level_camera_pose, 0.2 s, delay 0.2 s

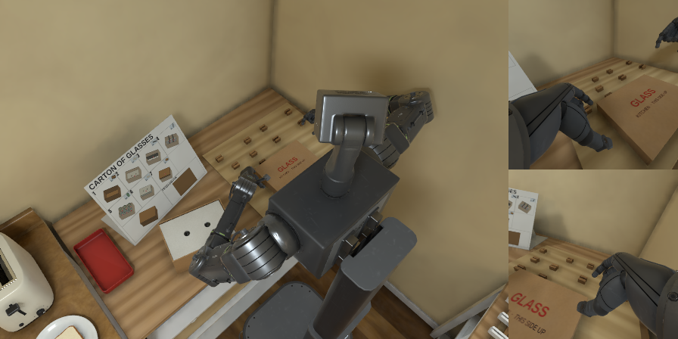R 231 1156 1064, -46 84 -28, -66 -11 75, 33, tips 12 8 104, 13 71 105, 5 37 62, -9 34 55, -18 33 50. L 21 1197 834, 47 84 27, 45 4 -89, 44, tips 13 0 105, 12 -78 105, 6 -37 62, -8 -34 56, -18 -33 50. Base. Camera 2173, 0 81 59, 100 0 0
R558789516454584472434489575033t500500500i500500500m500500500r500500500l500500500 L505799459547584527545504411044t500500500i500500500m500500500r500500500l500500500 B500500500

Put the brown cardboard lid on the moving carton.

R564807511456582463435499576033t500501500i500499500 L511808464544582536564500423044t499500500
